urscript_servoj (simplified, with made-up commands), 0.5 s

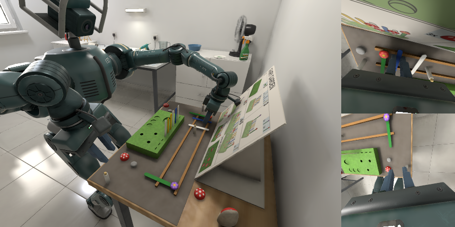R joints 136 67 -120 115 -63 80 -145, 401 -262 132, 10 26 -96, 16 -96 -24, 24. L joints 101 17 -114 52 -61 93 -148, 558 161 16, -26 0 -97, 1 -100 0, 12. Torso joints 235. Base. Camera 671 -448 432, -37 76 -54, 90 44 0
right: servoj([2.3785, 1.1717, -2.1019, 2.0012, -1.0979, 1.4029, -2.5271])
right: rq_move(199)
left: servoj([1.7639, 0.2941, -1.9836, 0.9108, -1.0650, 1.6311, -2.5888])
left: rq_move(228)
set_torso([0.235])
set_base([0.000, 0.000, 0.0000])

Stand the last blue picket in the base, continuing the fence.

right: servoj([2.3775, 1.1728, -2.1028, 2.0027, -1.0994, 1.4014, -2.5269])
left: servoj([1.8012, 0.2986, -1.9850, 0.9327, -1.0542, 1.6445, -2.5729])
left: rq_move(255)
set_torso([0.236])
